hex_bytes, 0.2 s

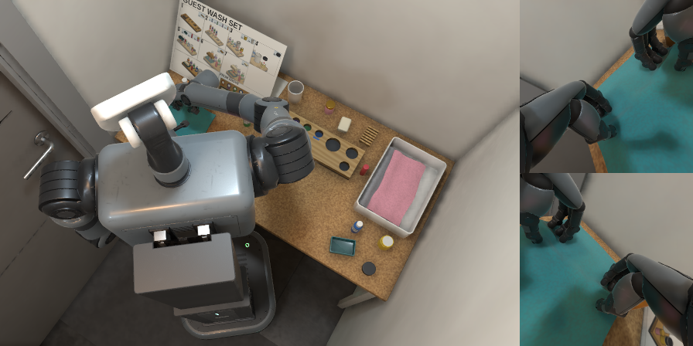R -278 1389 794, 0 100 -1, -93 0 36, 26, tips 16 25 124, 25 68 125, 6 67 125, -14 65 121. L -363 1389 665, -1 100 0, 73 0 -68, 28, tips 17 -26 124, 26 -70 126, 6 -71 124, -14 -65 121. Base. Camera 1408, 0 93 36, 100 0 0

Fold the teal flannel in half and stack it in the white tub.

800800800800800800FFF81992B7987FD74A7CC8007A27D980F7D8800800800800800800800FFF8276BD77E7F28B27C280086A7E680180D800800800800
